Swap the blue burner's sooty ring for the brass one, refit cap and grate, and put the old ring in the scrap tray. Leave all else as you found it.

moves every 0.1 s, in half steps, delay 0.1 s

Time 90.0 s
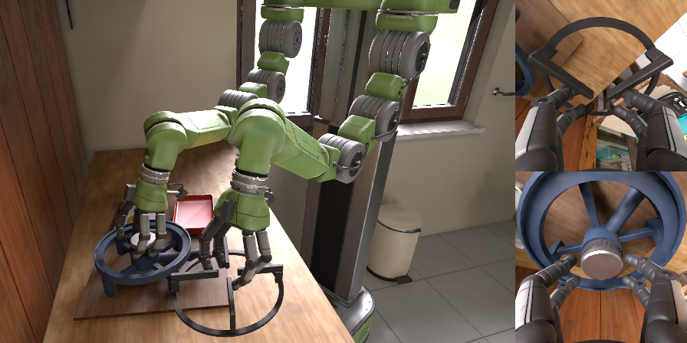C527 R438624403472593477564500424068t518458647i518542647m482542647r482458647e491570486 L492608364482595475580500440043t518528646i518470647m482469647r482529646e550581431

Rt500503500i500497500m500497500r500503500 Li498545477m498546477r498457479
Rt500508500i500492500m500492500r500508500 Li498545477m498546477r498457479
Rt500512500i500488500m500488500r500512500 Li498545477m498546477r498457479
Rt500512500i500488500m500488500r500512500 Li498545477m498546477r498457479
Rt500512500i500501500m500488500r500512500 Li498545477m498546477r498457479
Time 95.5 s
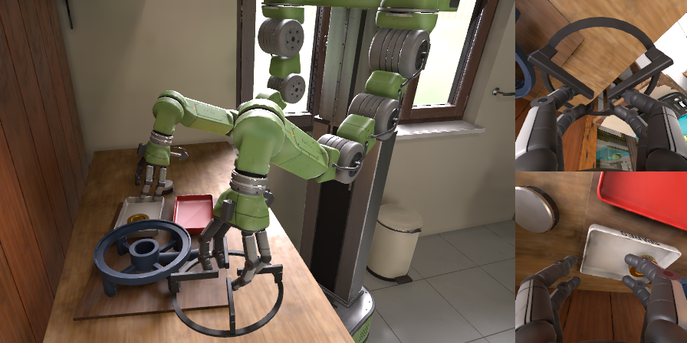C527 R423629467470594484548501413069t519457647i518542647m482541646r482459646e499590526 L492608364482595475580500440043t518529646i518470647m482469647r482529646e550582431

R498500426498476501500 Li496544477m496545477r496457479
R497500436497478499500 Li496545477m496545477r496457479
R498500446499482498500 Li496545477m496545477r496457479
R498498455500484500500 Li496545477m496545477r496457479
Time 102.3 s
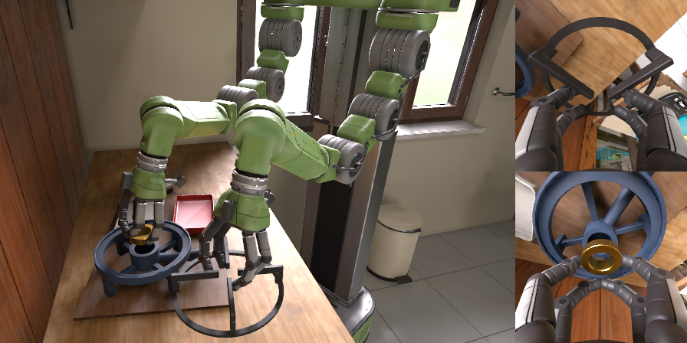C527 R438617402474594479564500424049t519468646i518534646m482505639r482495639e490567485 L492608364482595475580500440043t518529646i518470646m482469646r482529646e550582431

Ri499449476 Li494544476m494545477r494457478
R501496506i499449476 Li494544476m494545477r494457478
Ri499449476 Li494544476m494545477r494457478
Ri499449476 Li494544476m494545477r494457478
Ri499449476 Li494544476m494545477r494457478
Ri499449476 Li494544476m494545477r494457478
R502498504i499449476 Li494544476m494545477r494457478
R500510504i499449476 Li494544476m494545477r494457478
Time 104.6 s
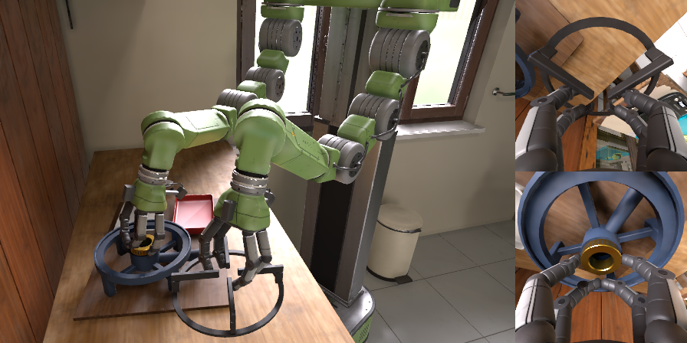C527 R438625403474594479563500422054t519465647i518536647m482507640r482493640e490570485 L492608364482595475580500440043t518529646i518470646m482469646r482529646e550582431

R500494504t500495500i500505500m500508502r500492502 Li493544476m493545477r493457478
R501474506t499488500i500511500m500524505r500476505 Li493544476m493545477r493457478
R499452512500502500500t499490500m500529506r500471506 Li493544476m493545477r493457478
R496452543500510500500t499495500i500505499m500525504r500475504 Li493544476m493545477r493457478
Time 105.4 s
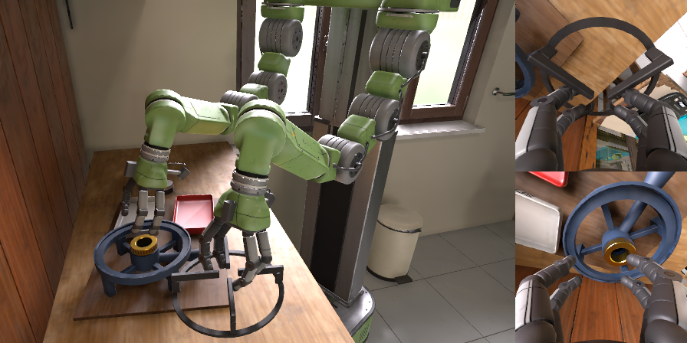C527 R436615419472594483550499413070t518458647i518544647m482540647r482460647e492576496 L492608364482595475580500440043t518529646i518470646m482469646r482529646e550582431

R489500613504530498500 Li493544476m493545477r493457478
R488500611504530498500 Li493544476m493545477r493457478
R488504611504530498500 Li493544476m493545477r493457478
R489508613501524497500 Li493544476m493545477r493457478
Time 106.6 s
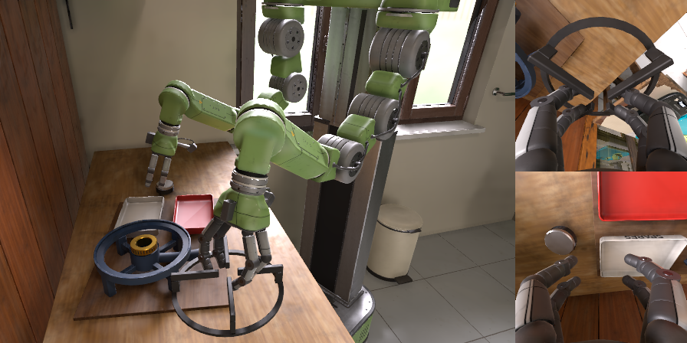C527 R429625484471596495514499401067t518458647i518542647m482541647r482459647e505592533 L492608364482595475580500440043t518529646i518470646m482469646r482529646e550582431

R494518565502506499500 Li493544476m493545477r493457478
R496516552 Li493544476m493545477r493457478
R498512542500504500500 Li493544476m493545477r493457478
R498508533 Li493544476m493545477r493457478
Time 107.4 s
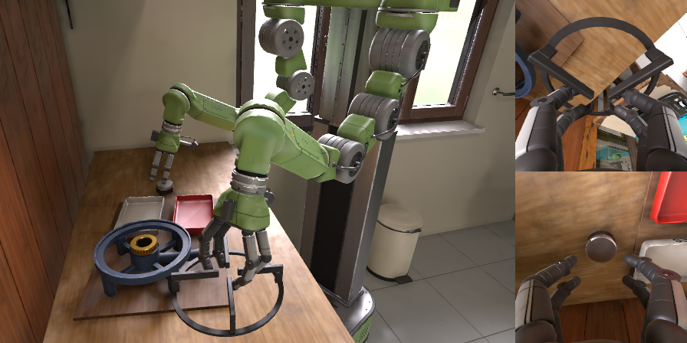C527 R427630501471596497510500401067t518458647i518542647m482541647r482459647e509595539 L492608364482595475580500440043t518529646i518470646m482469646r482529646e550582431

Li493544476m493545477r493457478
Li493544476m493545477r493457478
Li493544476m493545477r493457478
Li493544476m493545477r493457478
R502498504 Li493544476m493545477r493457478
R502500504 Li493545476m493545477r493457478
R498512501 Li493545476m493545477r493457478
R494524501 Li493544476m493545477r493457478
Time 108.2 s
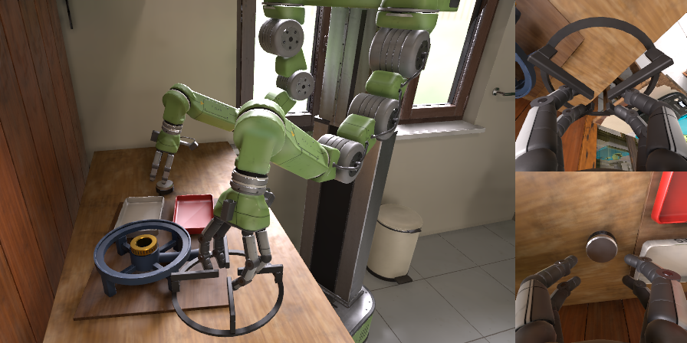C527 R427631501471596497510500401067t518458647i518542647m482541647r482459647e509595539 L492608364482595475580500440043t518529646i518470646m482469646r482529646e550582431

R494528501 Li493544476m493545477r493457478
R496526502 Li493544476m493545477r493457478
R501524502 Li493545476m493545477r493457478
R501518502 Li493545476m493545477r492457478
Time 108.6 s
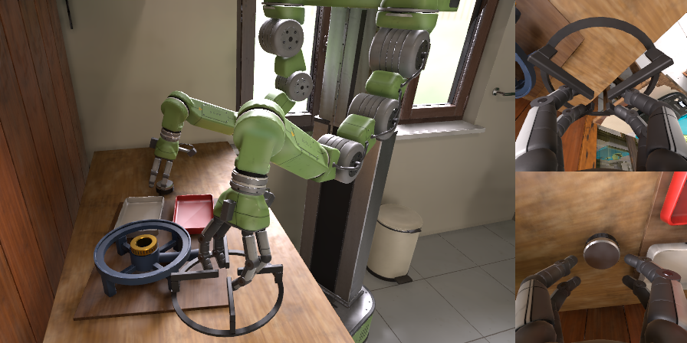C527 R425637500471596497510500401067t518458647i518542647m482541647r482459647e509597539 L492608364482595475580500440043t518529646i518470646m482469646r482529646e550582431

Li493545476m493545477r492457478
R501502502 Li493544476m493545477r492457478
Li493544476m493545477r492457478
Li493545476m493545477r492457478
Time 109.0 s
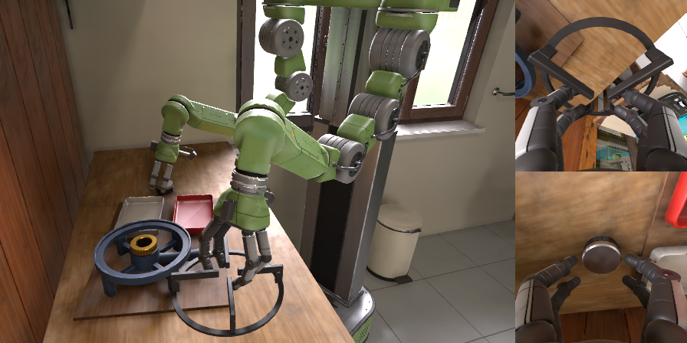C527 R425639500471596497510500401067t518458647i518542647m482541647r482459647e509597539 L492608364482595475580500440043t518529646i518470646m482469646r482529646e550582431

Li493545476m493545477r492457478
Li493545476m493545477r492457478
Li493544476m493545477r492457478
R503498501 Li493544476m493545477r492457478
Li493545476m493545477r492457478
Li493545476m493545477r492457478
Li493545476m493545477r492457478
Li493545476m493545477r492457478
Rt500506500i500494500m500494500r500506500 Li493545476m492545477r492457478
Rt500511500i500489500m500489500r500511500 Li493545476m492545477r492457478
Rt500512500i500488500m500488500r500512500 Li493545476m492545477r492457478
Rt500512500i500488500m500488500r500512500 Li493545476m492545477r492457478
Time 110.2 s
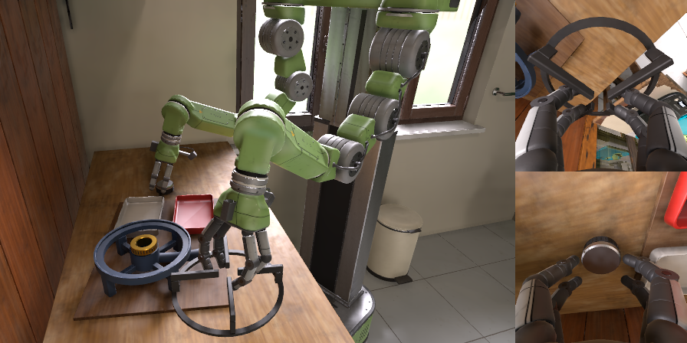C527 R426639500471596497510500401054t518465647i518536647m482535647r482465647e509597539 L492608364482595475580500440043t518529646i518470646m482469646r482529646e550582431

Rt500505499i500492499m500493499r500507499 Li493545476m492545477r492457478
Rt500518495i500473492m500478493r500522493 Li493545476m492545477r492457478
Rt500529488i500456481m500465483r500535483 Li493545476m492545477r492457478
Rt500533486i500452478m500464481r500536481 Li493545476m492545477r492457478
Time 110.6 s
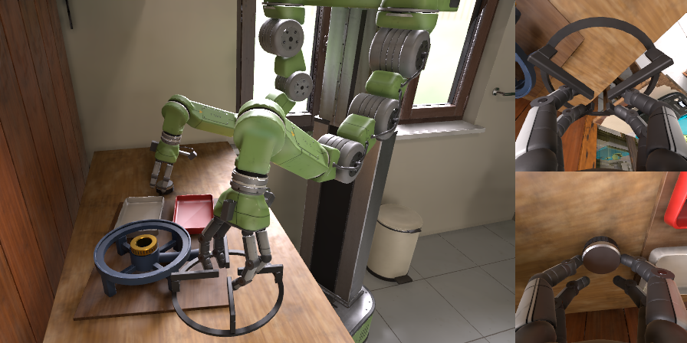C527 R426639500471596497510500401049t518468647i518534647m482518643r482482644e509597539 L492608364482595475580500440043t518529646i518470646m482469646r482529646e550582431

R501486502t500537485i500449476m500474486r500526486 Li493545476m492545477r492457478
R501462502m500482491r500518491 Li493545476m492545477r492457478
R501436502i500449475r500518491 Li493545476m492545477r492457478
R502418499i500449476m500481490r500519490 Li493545476m492545477r492457478
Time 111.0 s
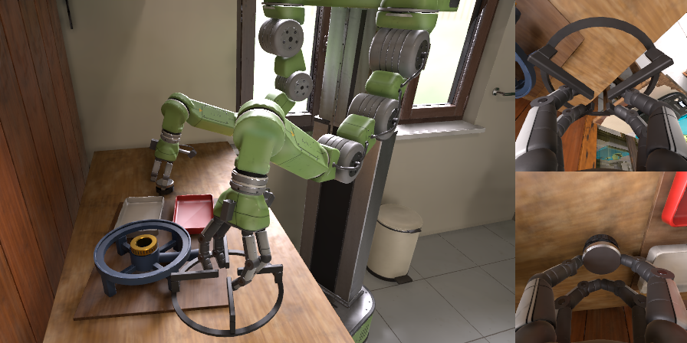C527 R425636500471596497510500401048t518469646i518534646m482505638r482495638e509597538 L492608364482595475580500440043t518529646i518470646m482469646r482529646e550582431

R504414486 Li493545476m492545477r492457478
R506418465500496500500 Li493545476m492545477r492457478
R510438438502490499500 Li493545476m492545477r492457478
R512464414502484499500 Li492545476m492545477r492457478
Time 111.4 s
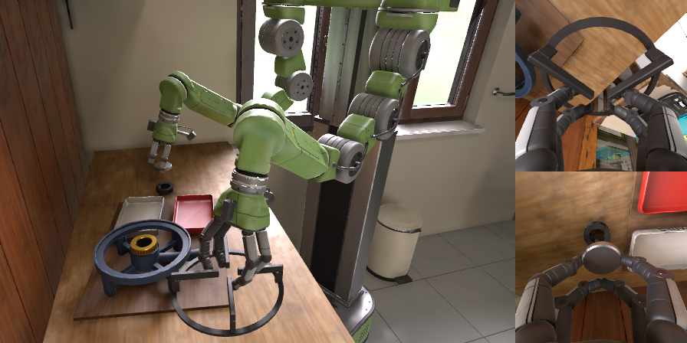C527 R426617495471595496512500401048t518469646i518534646m482505639r482495639e503589534 L492608364482595475580500440043t518529646i518470646m482469646r482529646e550582431

R514486397500480500500 Li492545475m492545477r492457478
R516496391498478501500 Li492545475m492545477r492457477
R516498391497480499500 Li492545475m492545477r492457477
R517498393497480499500 Li492544476m492545478r492457478
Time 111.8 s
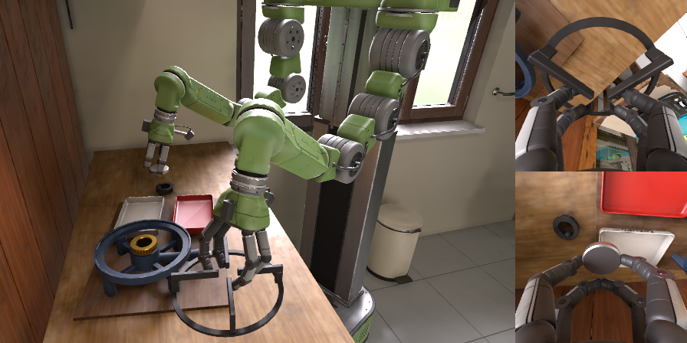C527 R429615473472596493526501403048t518469646i518534646m482505639r482495639e498586523 L492608364482595475580500440043t518529646i518470646m482469646r482529646e550582431

R517498393498480501500 Li492544476m492545478r492457478
R517498393498480501500 Li492545476m492545477r492457478
R516498391498480501500 Li492545476m492545477r492457478
R514498392497480499500 Li492545476m492545477r492457478
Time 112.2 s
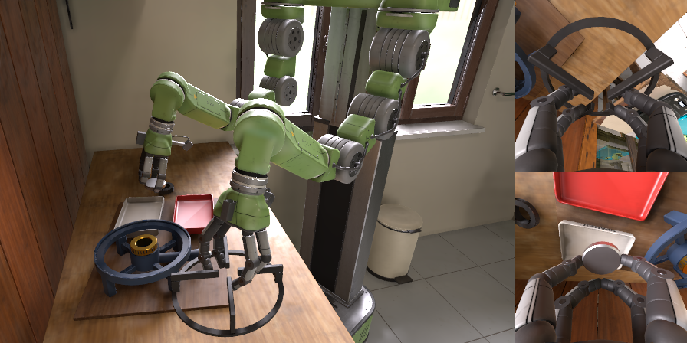C527 R431615453473596490537501407048t518469646i518534646m482505639r482495639e495584514 L492608364482595475580500440043t518529646i518470646m482469646r482529646e550582431

R515498394497480499500 Li492544476m492545477r492457478
R514498397498480501500 Li492544476m492545477r492457478
R513498402498482501500e485462435 Li492545476m492545477r492457478
R512498409497484499500e486458441 Li492545476m492545477r492457478
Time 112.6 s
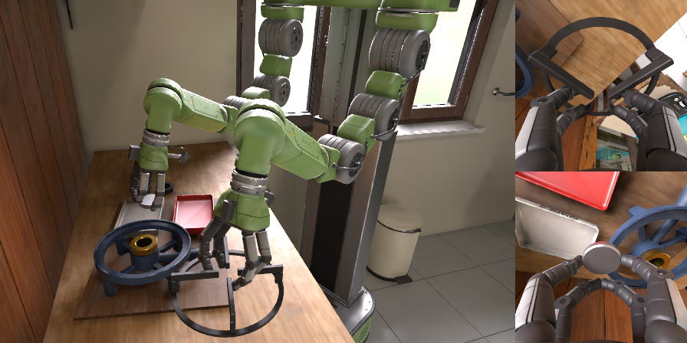C527 R435615427475596486551501414048t518469646i518534646m482505639r482495639e491576497 L492608364482595475580500440043t518529646i518470646m482469646r482529646e550582431

R510498422496486500500e488460449 Li492545476m492545477r492457478
R509498433496486502500 Li492544476m492545477r492457478
R507496446498488501500 Li492544476m492545477r492457478
R507496455497490499500 Li492545476m492545477r492457478
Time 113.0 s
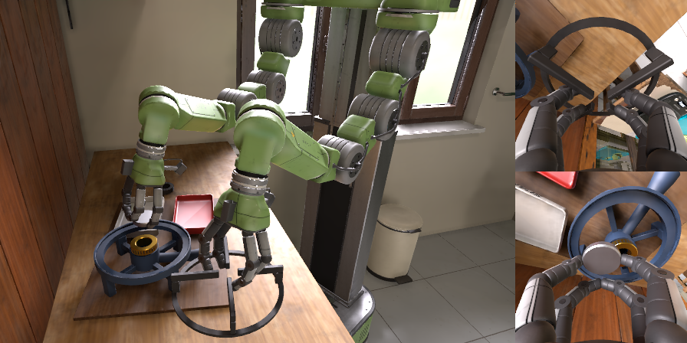C527 R437615411476596484560501420048t518469646i518534646m482505639r482495639e489568487 L492608364482595475580500440043t518529646i518470646m482469646r482529646e550582431

R504498466497494499500 Li492545476m492545477r492457478
R503500476498496501500 Li492545476m492545477r492457478
R503498485 Li492544476m492545477r492457478
R503498496498498501500 Li492544476m492545477r492457478
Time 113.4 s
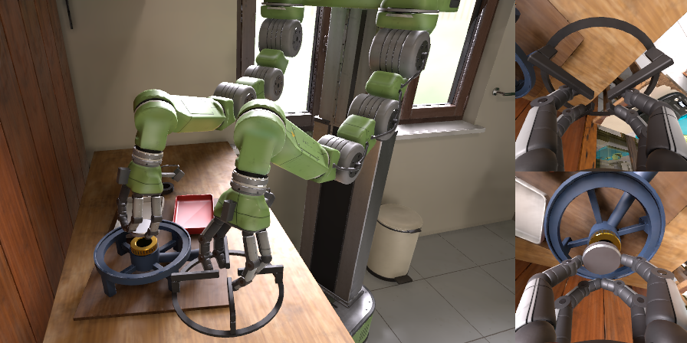C527 R438615403477596482563501422048t518469646i518534646m482505639r482495639e488564483 L492608364482595475580500440043t518529646i518470646m482469646r482529646e550582431

Li492545476m492545477r492457478
Li492545476m492545477r492457478
Li492545476m492545477r492457478
Li492545476m492545477r492457478
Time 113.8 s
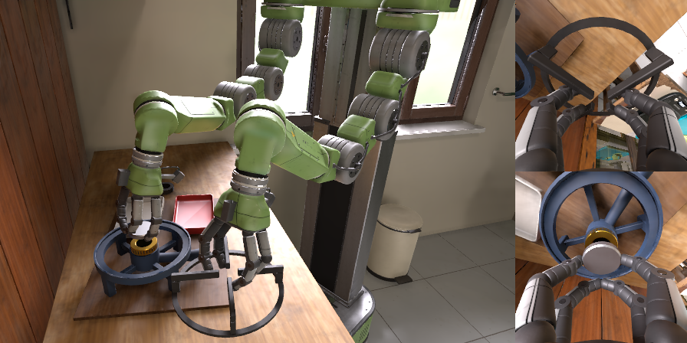C527 R438615403477596482564500423048t518469646i518534646m482505639r482495639e488564483 L492608364482595475580500440043t518529646i518470646m482469646r482529646e550582431

Li492545476m492545477r492457478
Li492545476m492545477r492457478
Li492545476m492545477r492457478
Li492545476m492545477r492457478
Li492545476m492545477r492457478
R501496506 Li492545476m492545477r492457478
Li492545475m492545477r492457478
Li492545475m492545477r492457478
Li492544475m492545477r492457478
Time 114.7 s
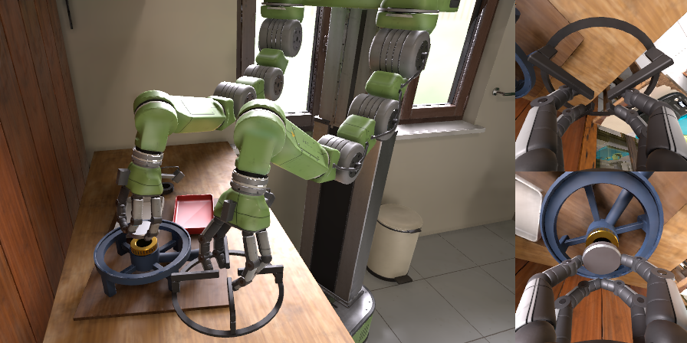C527 R438615403477596482564500423048t518469646i518534646m482505639r482495639e488564483 L492608364482595475580500440043t518529646i518470646m482469646r482529646e550582431

Li492544475m492545477r492457478
R502498504 Li492544475m492545477r492457477
R503510505 Li492544476m492545478r492457478
R503522505 Li492544476m492545478r492457478
R503526505 Li492544476m492545478r492457478
R502522504 Li492544476m492545478r492457478
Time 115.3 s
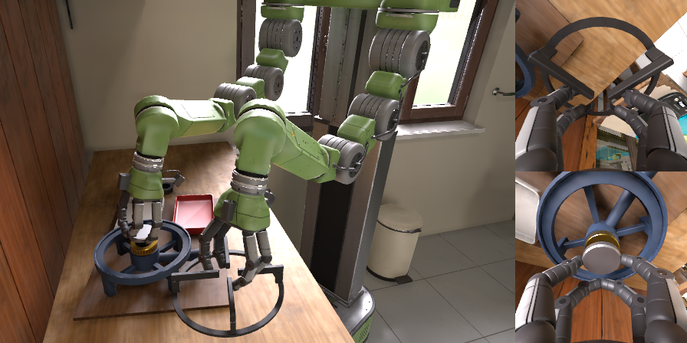C527 R438618403477596482564500423048t518469646i518534646m482505639r482495639e488565483 L492608364482595475580500440043t518529646i518470646m482469646r482529646e550582431

R502516504 Li492544476m492545478r492457478
R503512505 Li492544476m492545478r492457478
R503504505 Li492544476m492545478r492457478
Li492544476m492545478r492457478
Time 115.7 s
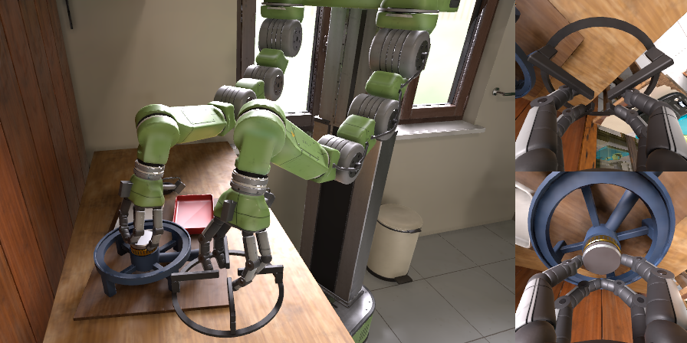C527 R438622403477596482564500423048t518469646i518534646m482505639r482495639e489567483 L492608364482595475580500440043t518529646i518470646m482469646r482529646e550582431

Li492544476m492545478r492457478
Li492544476m492545478r492457478
R500498504t500528491i500459485m500486492r500515492 Li492544475m492545477r492457477
Rt500510498i500485498m500495498r500505498 Li492544475m492545477r492457477
R500498504500502500500t500499500i500500501m500501500r500499500 Li492544476m492545478r492457478
R502498504500504500500t500499500i500501500 Li492544476m492545478r492457478
R502498504500504500500t500498500i500501500m500501500r500499500 Li492544476m492545478r492457478
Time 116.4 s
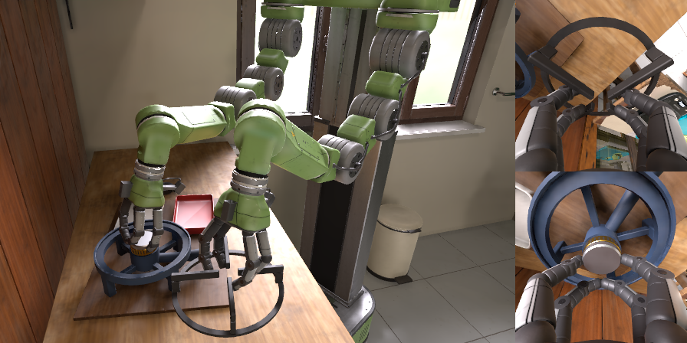C527 R438622403477596482562500422053t518467647i518536647m482507640r482493640e489567483 L492608364482595475580500440043t518529646i518470646m482469646r482529646e550582431

R500498504500504500500t500499500i500502500m500502500r500498500 Li492544476m492545478r492457478
R500494504t500495500i500505500m500508502r500492502 L497494506i492544475m492545477r492457477
R501474506t500489500i500511499m500524505r500476505 L482494521i492544475m492545477r492457477
R500452513500502500500i500511499m500529506r500471506 L462494539i492544476m492545478r492457478
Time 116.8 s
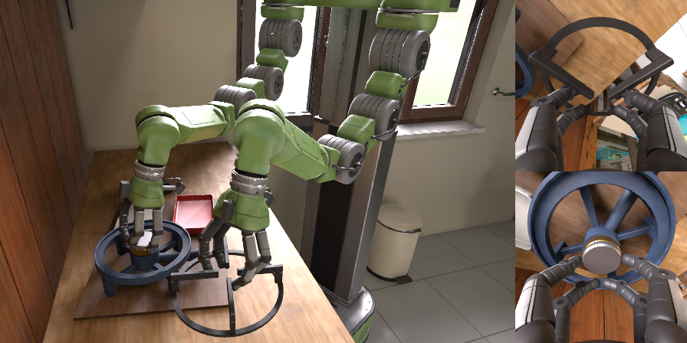C527 R438620403477596483561500421062t518462647i518540647m482515642r482485642e489566483 L490608365482595475580500441043t518529646i518470646m482469646r482529646e550582432

R497452545500510500500t500494500i500506499m500525504r500475504 L438494558i492544476m492545478r492457478
R493466579500520500500t500501500i500501500m500515502r500485502 L422494570i492544476m492545477r492457478
R490484603500526500500t500502500i500497500m500508500r500492500 L412496577i492544476m492545477r492457478
R488492611500528500500i500495500m500504500r500496500 L413496579i492544476m492545477r492457478
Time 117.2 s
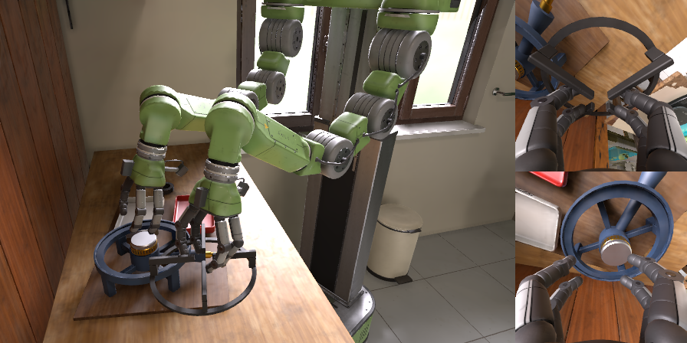C527 R436613416474595485551500414072t518457647i518546646m482540646r482460647e490572491 L475608378482595475580500441043t518529646i518470646m482469646r482529646e542580437

R489500613500530500500i500496500 L414496576i492544476m492545477r492457478
R489500613500530500500 L419496573i492544476m492545477r492457478
R489502613502530499500 L424496569i492544476m492545477r492457478
R489506613502530499500 L431496562499502503500i492544476m492545477r492457478
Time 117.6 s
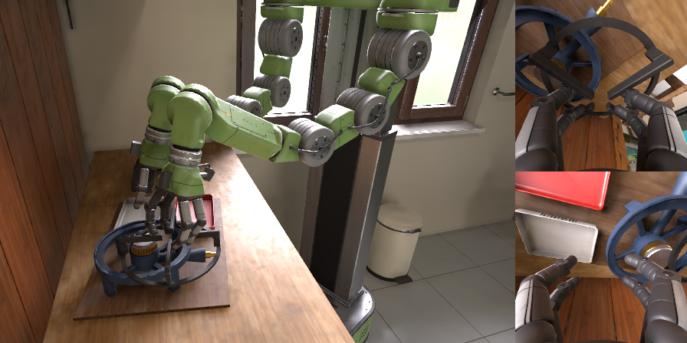C527 R434613440472595489532499405068t518458647i518542646m482541646r482459646e494580506 L457609393482595475581499441043t518529646i518470646m482469646r482529646e532575443

R490514612502524499500 L440496553i492544476m492545477r492457478
R490522612502518499500 L450496546i492544476m492545477r492457478
R488530609503512501500 L459494538i492544476m492545477r492457478
R489538606503510501500 L469494531i492544476m492545477r492457478
